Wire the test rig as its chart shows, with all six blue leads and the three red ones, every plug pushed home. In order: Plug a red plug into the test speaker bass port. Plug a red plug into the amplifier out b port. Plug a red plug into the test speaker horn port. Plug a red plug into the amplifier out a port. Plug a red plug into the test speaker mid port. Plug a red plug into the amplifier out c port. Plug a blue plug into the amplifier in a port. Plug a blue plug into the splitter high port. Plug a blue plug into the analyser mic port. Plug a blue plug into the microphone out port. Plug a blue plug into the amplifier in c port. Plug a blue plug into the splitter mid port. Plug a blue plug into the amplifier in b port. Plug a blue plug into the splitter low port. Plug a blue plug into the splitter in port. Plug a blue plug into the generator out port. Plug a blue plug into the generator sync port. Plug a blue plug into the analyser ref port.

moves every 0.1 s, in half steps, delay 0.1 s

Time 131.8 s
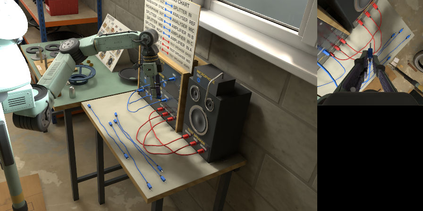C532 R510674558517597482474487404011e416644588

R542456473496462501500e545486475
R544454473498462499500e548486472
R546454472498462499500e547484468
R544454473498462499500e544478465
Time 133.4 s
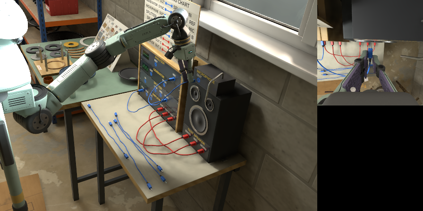C532 R542647545527596494551480416011e449634562

hold
hold
R507502502
R512502505502498499500
R517502508
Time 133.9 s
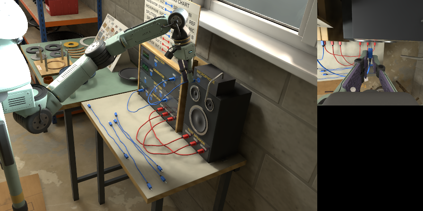C532 R542647545527596494551480416011e449634561

R519502509
R520502511501500498500
R522504512503500495500
R519504509
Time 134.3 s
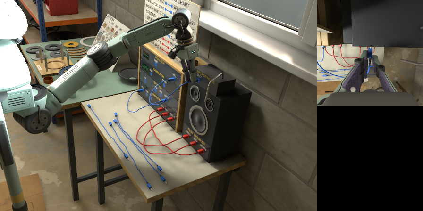C532 R545647546527596495551481416011e452634558

R517504510
hold
R510502506
R505502503499500498500
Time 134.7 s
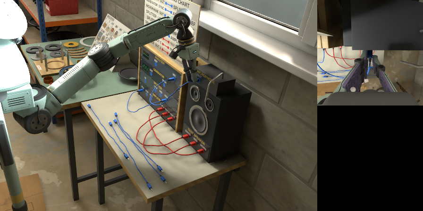C532 R546647547527596495551481416011e453635557

R500500500
R498500499500500500500
hold
hold
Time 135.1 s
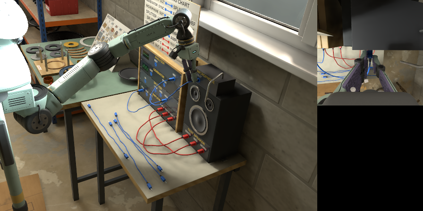C532 R546647547528596495551481416011e452635558

R498500501500500500510
hold
hold
R499500498
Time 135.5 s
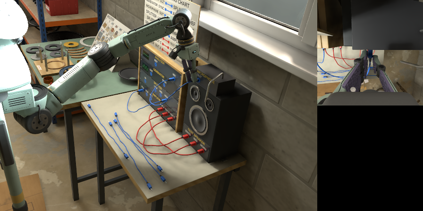C532 R546647547528596495551481416015e452635558

R499498498
R488486495
R474474489
R467476470500506500500
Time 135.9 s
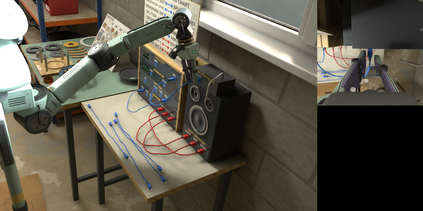C532 R545646546527596495551481416021e452634558

R474488451501516502500e487488504
R490506434503526503500
R504520426505534503500
R505534424504538501500
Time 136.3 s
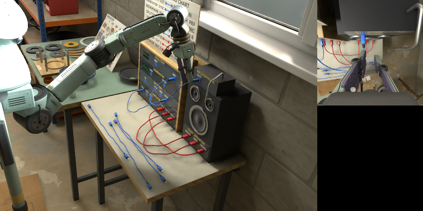C532 R540643538526596493542482411021e449632559

R497544432502538501500
R487552441502538501500
R481560447504538501500e502530522
R475568455504538501500e496532528
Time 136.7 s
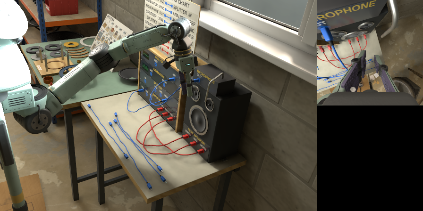C532 R540652523523597490516486402021e453637559

R471570465504536501500e493538533
R467572472504536501500e493542535
R464574477504538501500e491544536
R463580481504538501500e488548537
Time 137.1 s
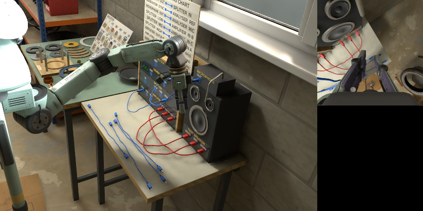C532 R534666515520597488490490401021e452645566

R465578485502538499500e487548535
R464578490502538499500
R464578491504538499500
R467582493504538499500
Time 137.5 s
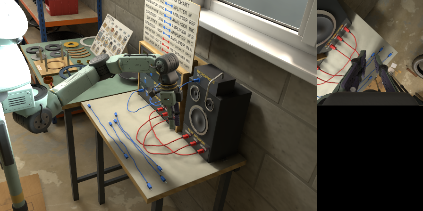C532 R526683511517597485463493407021e449655573

R470582496504536499500e486548525
R470584498504536499500e484544523
R474584497504538499500
R480584497503538497500
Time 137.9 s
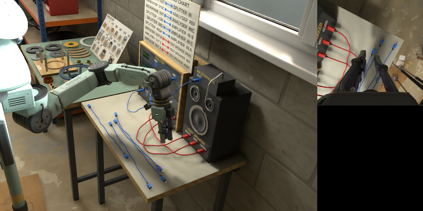C532 R520700510515598484440496420021e446665579

R487582498503536497500
R491574498503532497500
R495564497501528498500e499536502
R498546499502520499500e499522502
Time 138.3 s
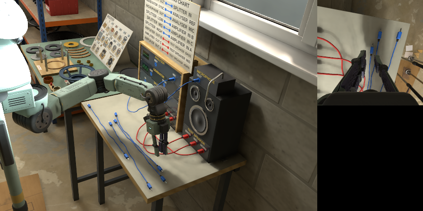C532 R517717510512598483421499439021e445676581

R498532499502514499500e499512502
R500516500
hold
R500498500
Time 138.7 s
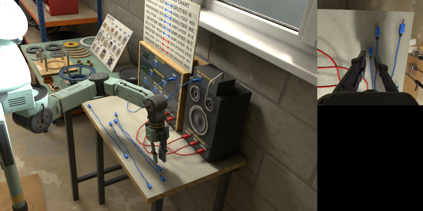C532 R516725509511598483414500448021e445680581

hold
R500502500
R500512500498500499500
R500524500
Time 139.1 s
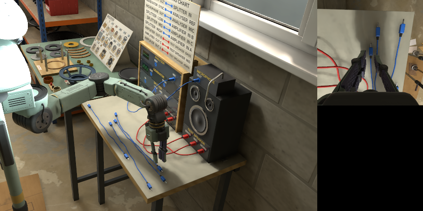C532 R516725509511598483415501448021e445680581

R499528498498500499500
R499526498
R500522500498500501500
R500520500
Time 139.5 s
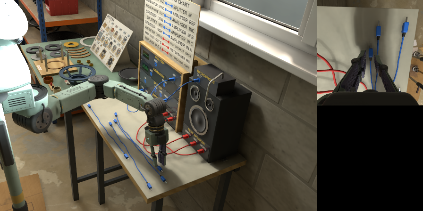C532 R516730509512597481415501448021e444684582

R500512500
hold
hold
R500502500500500500479
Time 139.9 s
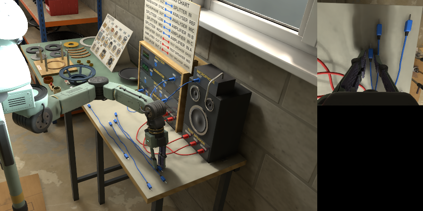C532 R516733509512597481415500448021e443685582

hold
hold
hold
hold
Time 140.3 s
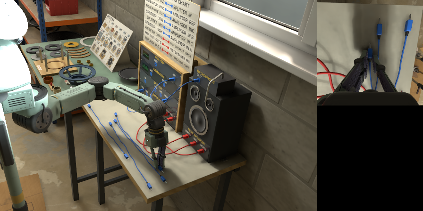C532 R516733509512597481415500448012e443685582

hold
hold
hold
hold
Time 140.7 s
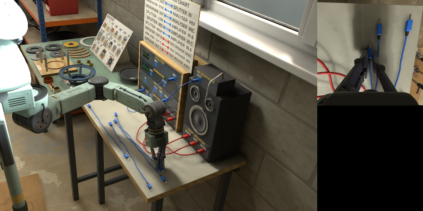C532 R516733509512597481415500448011e443685582

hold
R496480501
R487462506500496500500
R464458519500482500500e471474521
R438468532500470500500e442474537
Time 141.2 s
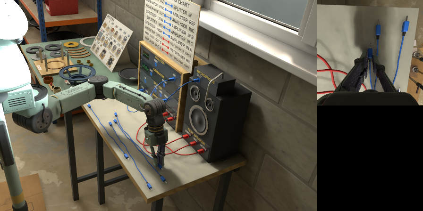C532 R515729509512597481415500447011e443684583

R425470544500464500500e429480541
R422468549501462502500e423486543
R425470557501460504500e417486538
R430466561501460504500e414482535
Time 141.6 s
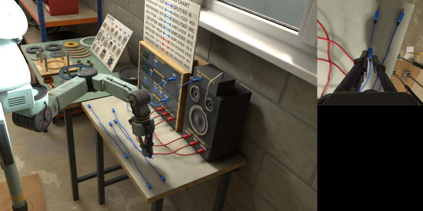C532 R501722518517597485430501428012e429680591

R436470566501462502500e411484530
R441474571499462502500e409488524
R450478574499462502500
R455484577501464504500
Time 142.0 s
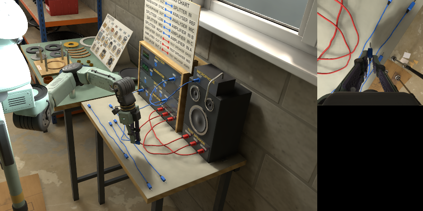C532 R487716531520597490453500412011e410677597

R461488582501466502500
R464492587501468502500e420496504
R469492596501468502500
R474490605501468502500
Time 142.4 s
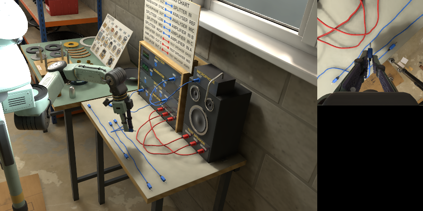C532 R479713548521598494476499403011e392677599

R487492610500468500500
R501496614502468499500e463500496
R514500615502468501500e481492499
R522502614502468501500e494490500
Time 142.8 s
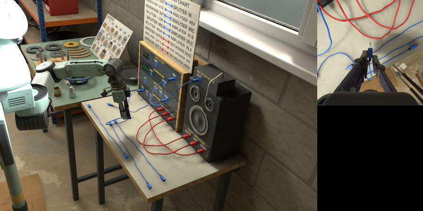C532 R475711570521598499499499400011e380678598

R530504614502468499500e509492502
R533508609502470499500e517494501
R537510610502468499500
R538516606502470499500
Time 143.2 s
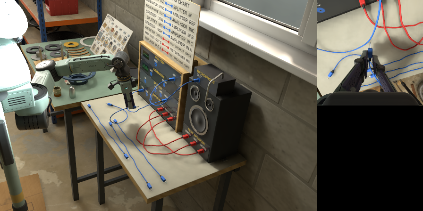C532 R481712594520598503522499402011e381676598

R540518603502470499500
R541522599502470499500e544498502
R538524583504476499500
R535524563504482499500
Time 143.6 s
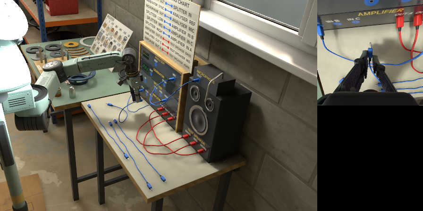C532 R488716616518598507543498410011e390676599

R530528539
R524524520502496499500
R517514508
R507504502
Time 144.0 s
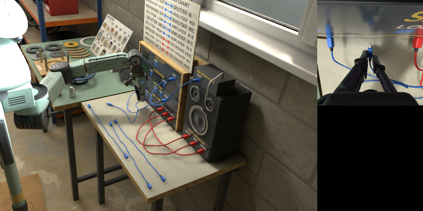C532 R494721626518598510550499414011e397678599

hold
hold
R495516495
R487532491501502498500
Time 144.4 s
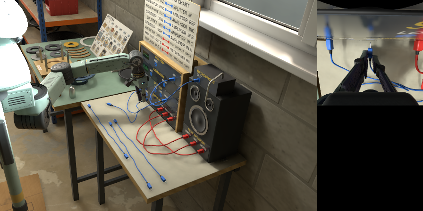C532 R495722626518598510551500414011e397678599

R486540494e475520501
R491536496e484514501
R495530497
R499526498500500500510
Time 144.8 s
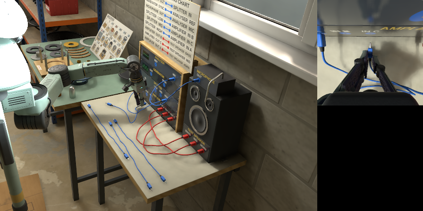C532 R493729625519598511550500413011e393682599

R500516500
hold
hold
hold
